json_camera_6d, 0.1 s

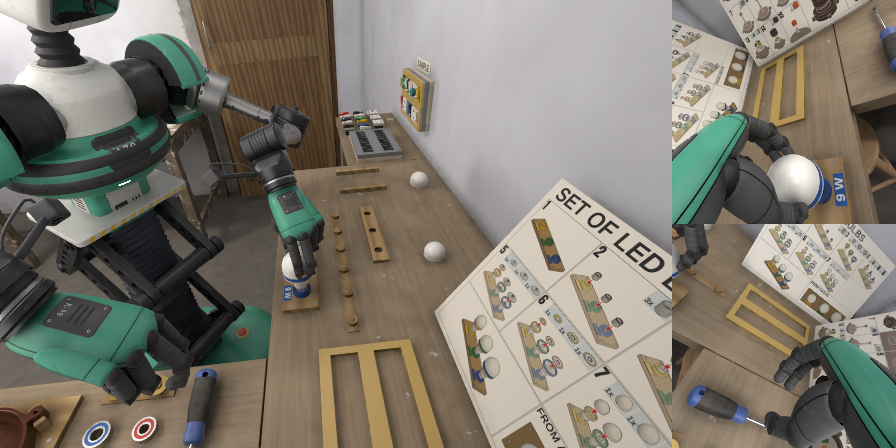R -206 169 370, 7 81 58, 100 -5 -5, 32, tips 15 23 124, 24 71 125, 6 70 125, -10 40 66, -22 39 59. L -70 71 599, 10 81 57, -48 -46 74, 46, tips 14 -10 124, 24 -70 125, 7 -71 125, -10 -43 56, -22 -42 51. Base. Camera 1297, -6 -81 -58
{"right": {"position": [-0.206, 0.169, 0.370], "rotation": [0.014, -0.584, 0.812, 0.997, -0.048, -0.052], "gripper": 0.032, "thumb": [0.015, 0.023, 0.124], "index": [0.024, 0.071, 0.125], "middle": [0.006, 0.070, 0.125], "ring": [-0.010, 0.040, 0.066], "little": [-0.022, 0.039, 0.059]}, "left": {"position": [-0.070, 0.071, 0.599], "rotation": [-0.870, 0.347, -0.349, -0.483, -0.465, 0.742], "gripper": 0.046, "thumb": [0.014, -0.010, 0.124], "index": [0.024, -0.070, 0.125], "middle": [0.007, -0.071, 0.125], "ring": [-0.010, -0.043, 0.056], "little": [-0.022, -0.042, 0.051]}, "base": [0.000, 0.000, 0.000]}

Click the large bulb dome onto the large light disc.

{"right": {"position": [-0.205, 0.170, 0.370], "rotation": [0.014, -0.584, 0.811, 0.998, -0.047, -0.051], "gripper": 0.032, "thumb": [0.015, 0.023, 0.124], "index": [0.024, 0.071, 0.125], "middle": [0.006, 0.070, 0.126], "ring": [-0.010, 0.040, 0.066], "little": [-0.021, 0.039, 0.059]}, "left": {"position": [-0.069, 0.081, 0.608], "rotation": [-0.870, 0.347, -0.351, -0.485, -0.474, 0.735], "gripper": 0.032, "thumb": [0.016, -0.027, 0.123], "index": [0.023, -0.062, 0.124], "middle": [0.006, -0.062, 0.123], "ring": [-0.010, -0.043, 0.057], "little": [-0.021, -0.041, 0.052]}, "base": [0.000, 0.000, 0.000]}
